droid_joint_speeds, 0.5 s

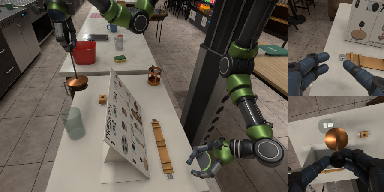R joints -7 38 91 36 -102 139, 658 -83 414, -2 4 -100, -43 -90 -3, 18, tips 0 -17 145, 12 17 147, -12 19 147. L joints 63 -10 85 54 -110 -6, 377 370 91, 80 -19 -57, -24 -97 0, 24, tips 0 21 146, 12 -20 147, -12 -20 146. Torso joints 831. Base. Camera 704 532 642, -41 -67 -62, -87 48 5

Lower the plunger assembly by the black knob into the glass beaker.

[0.12, -0.05, -0.28, 0.02, 0.13, -0.43, 0.97, 0.000, 0.000, 0.000, 0.000, 0.000, 0.000, 0.000, 0.000, 0.000, 0.00, 0.00, 0.00, 0.00, 0.00, 0.00, 0.81, 0.000, 0.000, 0.000, 0.000, 0.000, 0.000, 0.000, 0.000, 0.000, 0.000, 0.000, 0.000, 0.000]
